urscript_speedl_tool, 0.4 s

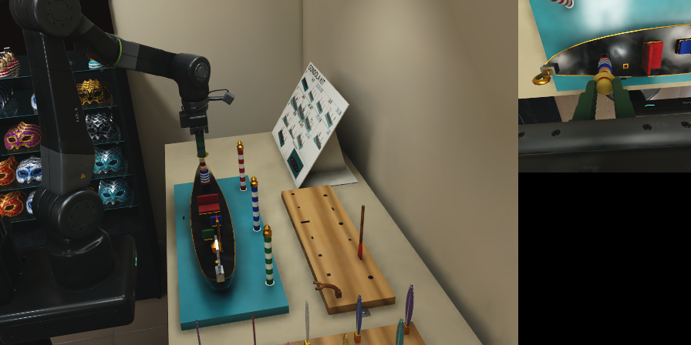R -186 604 1192, 0 100 0, 17 0 -98, 20. Base. Camera 805, -2 50 87, 100 5 0

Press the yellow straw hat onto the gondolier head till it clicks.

speedl(in_tool([-0.002, 0.000, 0.024, 0.00, 0.02, 0.00]), a=5)
rq_move(255)
set_base([0.000, 0.000, 0.000])
